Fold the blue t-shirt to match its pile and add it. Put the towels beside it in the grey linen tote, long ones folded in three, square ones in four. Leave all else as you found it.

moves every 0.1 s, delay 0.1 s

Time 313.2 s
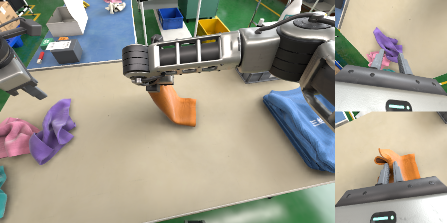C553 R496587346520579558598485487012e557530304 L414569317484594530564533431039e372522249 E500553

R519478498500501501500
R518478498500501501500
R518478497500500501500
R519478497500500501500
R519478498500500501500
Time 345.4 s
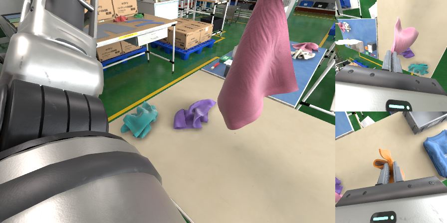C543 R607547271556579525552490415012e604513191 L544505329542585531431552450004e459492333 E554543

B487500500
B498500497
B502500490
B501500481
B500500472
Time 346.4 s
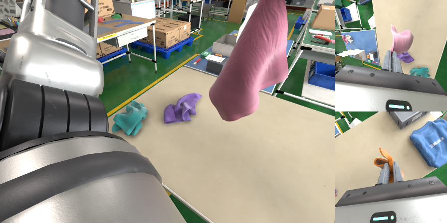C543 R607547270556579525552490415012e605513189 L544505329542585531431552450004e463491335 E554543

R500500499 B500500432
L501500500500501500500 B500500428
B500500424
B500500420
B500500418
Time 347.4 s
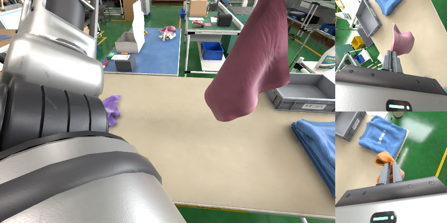C543 R607547270556579525552490415009e605513188 L544506329542585530430552451004e464491335 E554543

B500500420
B500500423
B500500427
B500500432
B500500437
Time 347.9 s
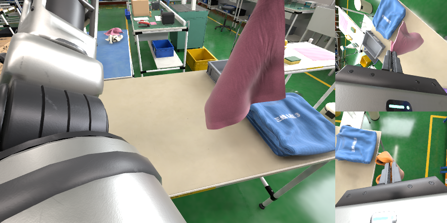C543 R607547270556579525552490415006e605513189 L544505329542585530430552451004e463491335 E554543

B500500443
L499500500 B500500449
B500500456
B500500464
R499499501 B500500472
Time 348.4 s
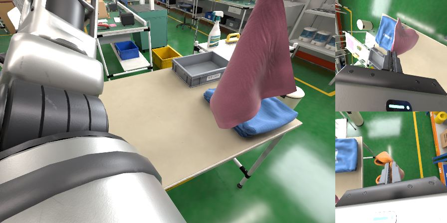C543 R607547270556579525552490415006e605513190 L544506329542585530430552451004e462492334 E554543

B500500480
L499500500 B500500488
R500500501 L498500501 B502500496
B509500500
L500500501 B521500500
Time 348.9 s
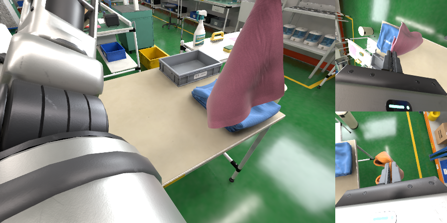C543 R607547271556579525552490415006e606513193 L543505330542585530430552451004e461492335 E554543

B534500500
B546500500
B555500500
B561500500
B564500500
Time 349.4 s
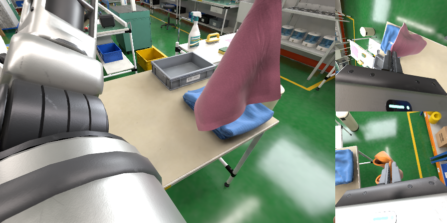C543 R607547271556579525552490415006e609513194 L544505329542585530430552451004e463492336 E554543

B564500500
B562500500
B556500501
B548500501
B538500500
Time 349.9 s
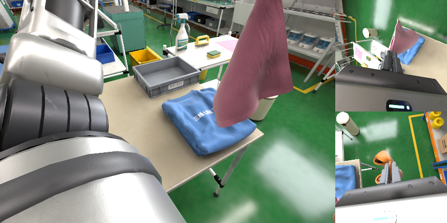C543 R607547271555580525552490415006e607513193 L544506330542586530430552451004e461492335 E554543

B526500500
B512500500
B503500502
B500500508
B501500516
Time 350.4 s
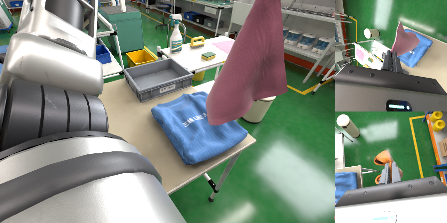C543 R607547271556579525552490415006e606513193 L544505330542585530430552451004e459492334 E554543

B503500523
R500500501 L500500501500499500500 B504500530
B505500537
B505500544
L499500500 B506500551
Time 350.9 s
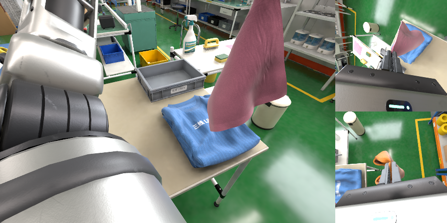C543 R607547271556579525552490415006e606513194 L544505330542585531431552450004e458492334 E554543

R499500501 B507501557
B507501562
L499500501 B508500567
B508500571
R500500500501499500500 B509501575
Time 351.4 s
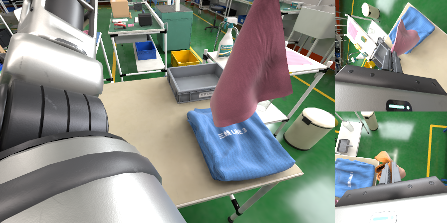C543 R607547271556579524552490415006e607513196 L543505330542585531431552450004e457492333 E554543

B509501578
B509501582
B509501584
B510501585
B510500585
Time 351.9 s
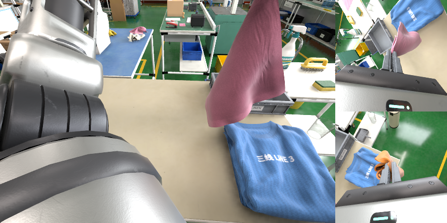C543 R607547271556579525552490415006e607513196 L543505330542585531431552450004e456492333 E554543

B510500586
B509501585
B509501584
B509501582
B509501580
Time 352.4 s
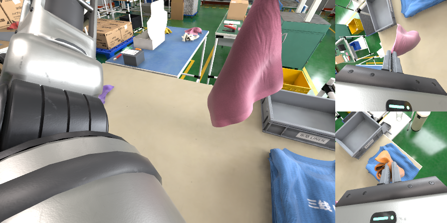C543 R607547271556579525552490415006e607513196 L543505330542585531431552450004e457492333 E554543

B509501576
B508500572
B508500568
B507500564
B507500558
